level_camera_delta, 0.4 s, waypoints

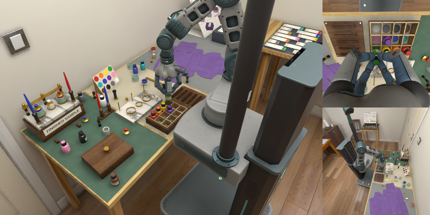R 7 719 922, 1 100 0, -99 1 -12, 15, tips 0 -17 156, 17 0 157, 0 17 157, -17 0 157. Base. Camera 1595, -2 67 74, 100 3 0

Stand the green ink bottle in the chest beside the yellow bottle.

R500534500500500501485t499510494i483500491m497481489r520500488 B500500500
